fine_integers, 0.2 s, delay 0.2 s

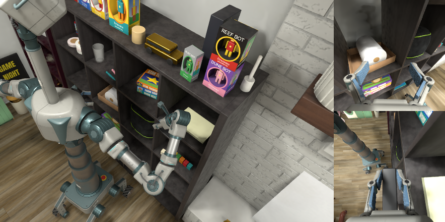R 254 -402 1219, 14 57 -81, 98 -22 2, 36. L 336 169 981, 76 -60 -26, -61 -79 4, 96. Base. Camera -414 -733 2209, 59 26 -76, 51 -85 10
25403,-40227,121867,-20851,-16770,-6937,3628,33621,16909,98138,20944,-6876,15845,9600,0,0,0

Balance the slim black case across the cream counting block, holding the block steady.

25226,-40798,121712,-20818,-16745,-6989,0,33393,16566,98230,20970,-6930,15861,9600,-2277,-7278,-1
